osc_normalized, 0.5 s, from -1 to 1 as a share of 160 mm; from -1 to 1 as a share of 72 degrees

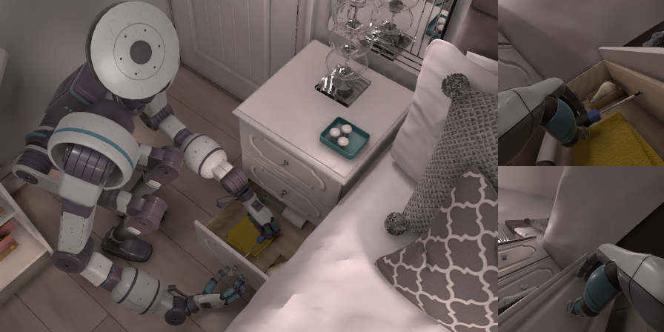R 516 -186 202, 45 89 0, 82 -42 38, 55, tips 28 16 154, 34 91 155, 9 91 154. L 591 25 192, 23 -12 -97, -88 41 -26, 25, tips 21 -34 153, 33 -78 155, 9 -80 154. Base. Camera 793 -895 2018, -15 55 -82, 97 23 -3

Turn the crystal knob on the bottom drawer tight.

[0.063, -0.034, -0.098, 0.000, 0.000, 0.000, 0.38, -0.029, 0.015, -0.007, 0.000, 0.000, 0.000, 0.000, 0.000, 0.000, 0.000, 0.000, 0.000, 0.000, 0.000, 0.000, 0.83, -0.006, 0.001, 0.000, 0.000, 0.000, 0.000, 0.000, 0.000, 0.000, 0.000, 0.000, 0.000]
